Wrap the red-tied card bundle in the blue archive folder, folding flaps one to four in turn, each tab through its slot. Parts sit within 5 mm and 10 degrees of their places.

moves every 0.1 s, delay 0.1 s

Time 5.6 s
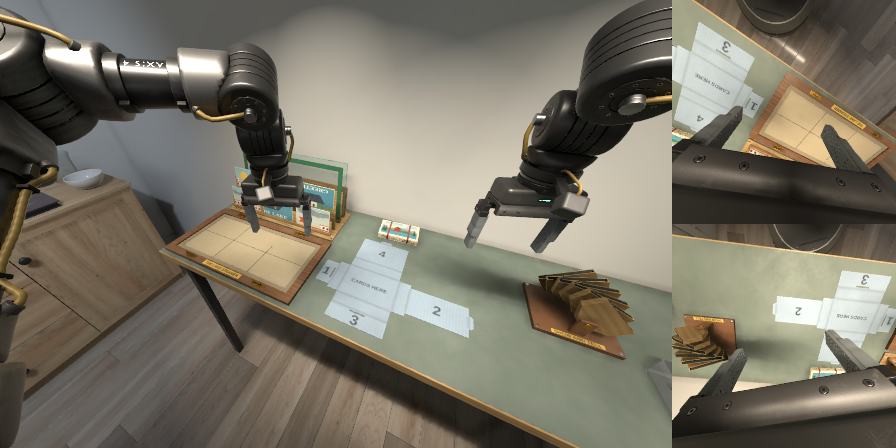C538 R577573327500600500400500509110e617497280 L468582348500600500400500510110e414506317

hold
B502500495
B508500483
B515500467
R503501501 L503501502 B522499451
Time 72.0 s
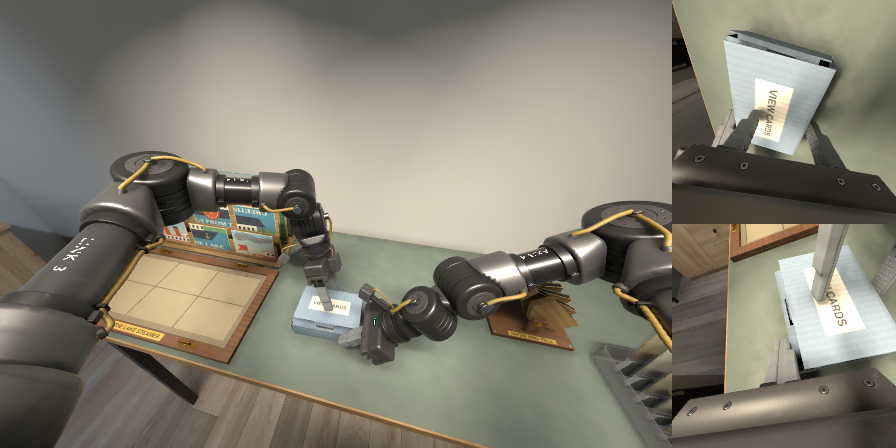C538 R502631310431571510520506598000e607555312 L496626334525591468521527594065e423546333

L499502499504500499500
L500502499505500499500
L500502500507500499500
L500503500508500498500
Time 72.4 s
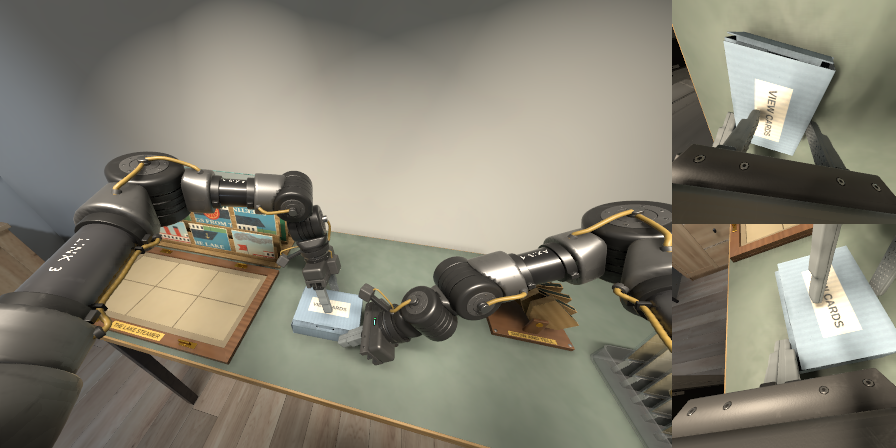C538 R502631310431571510520506598000e607556312 L496627334526593474521521596065e421546333

L500503500506500498500
L500502500504500499500
hold
hold
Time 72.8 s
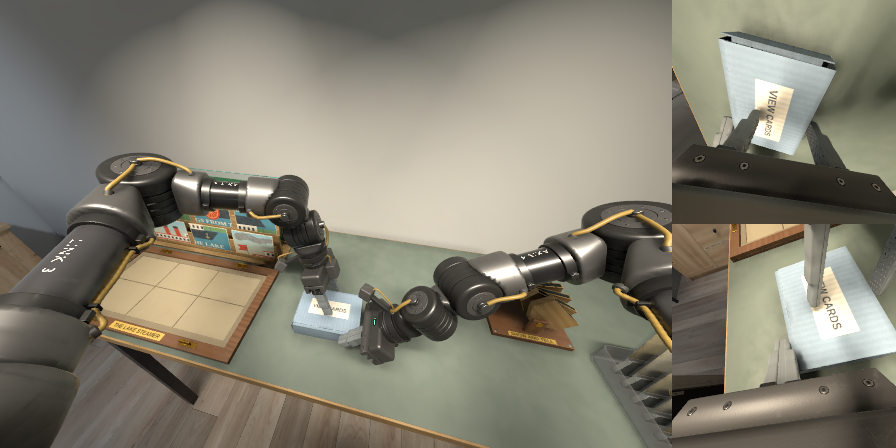C538 R502631310431571510520506598000e607556312 L496628333528594481521513597065e419546333

L500500501496500501500
L500499502493500502500
L501499502493500501500
L501499502495500501500
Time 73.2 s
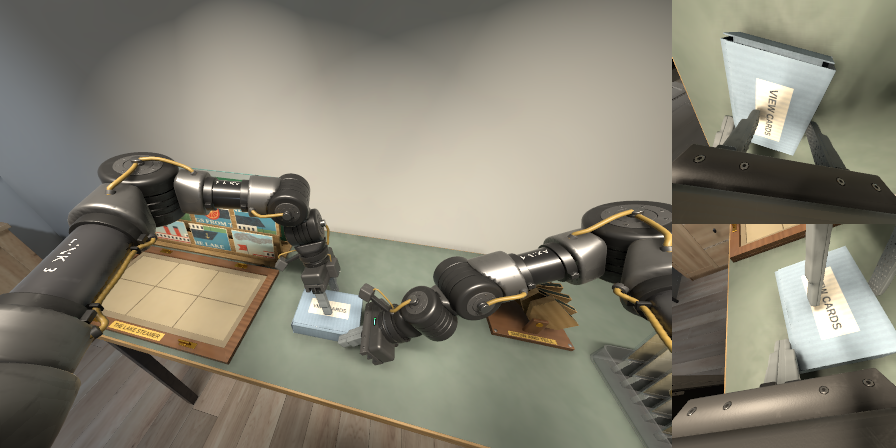C538 R502631310431571510520506598000e607556312 L496627334526594478521517596065e420546333

hold
hold
hold
R500501500 L500495502500500500506
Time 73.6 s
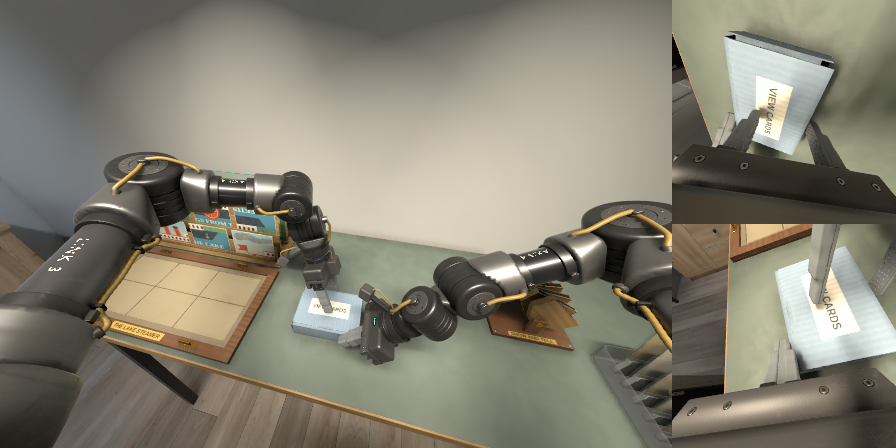C538 R502631310431571510521506598000e607556312 L496627334525593473521521595065e422546333

R500496499 L500488504500500500517
R500487496499500497500 L499480503
R503477492500500494540e487461504 L495475501500500500535
R509468488500500490540e483443501 L487467500
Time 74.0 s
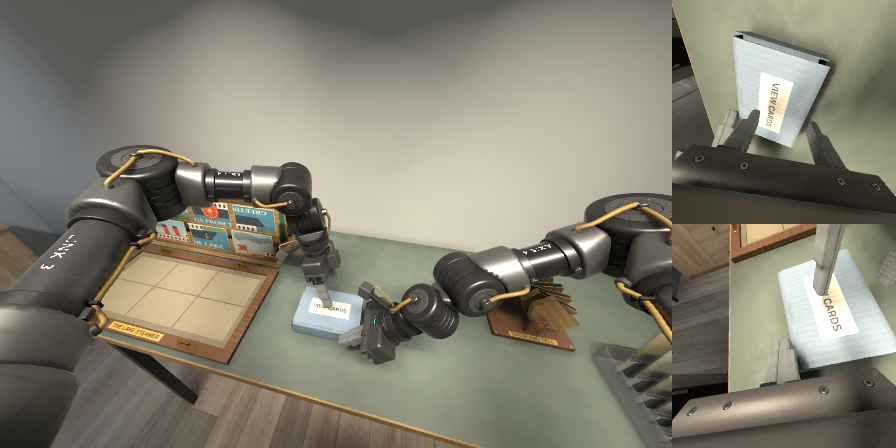C538 R502626308434574510521506598000e604548312 L495620334525593473521522595065e420541332

R516465487500500488540e485435495 L477463503500500500540
R524466487500500487540 L470465505500500500540
R530469488500499487540 L468470507500500500540
R528477489500499489540 L473478505
